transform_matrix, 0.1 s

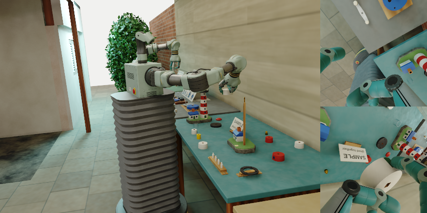R 413 -407 326, 20 58 -79, 25 75 61, 56, tips 0 26 104, 37 17 149, -37 17 149. L 474 400 387, -1 0 -100, 96 -28 -1, 77, tips 0 -26 104, 49 -27 147, -49 -28 146. Base. Camera -584 -1684 643, 38 90 -23, 91 -40 -7
right matrix: -0.948 0.247 0.199 0.413 0.317 0.749 0.582 -0.407 -0.006 0.615 -0.789 0.326; gripper: 0.056; thumb: 0.000 0.026 0.104; index: 0.037 0.017 0.149; middle: -0.037 0.017 0.149
left matrix: 0.283 0.959 -0.006 0.474 0.959 -0.283 0.000 0.400 -0.002 -0.006 -1.000 0.387; gripper: 0.077; thumb: 0.000 -0.026 0.104; index: 0.049 -0.027 0.147; middle: -0.049 -0.028 0.146
base: 0.000 0.000 0.000

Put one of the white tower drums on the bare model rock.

right matrix: -0.931 0.286 0.228 0.410 0.366 0.735 0.571 -0.473 -0.004 0.615 -0.789 0.358; gripper: 0.041; index: 0.022 0.014 0.146; middle: -0.024 0.014 0.147
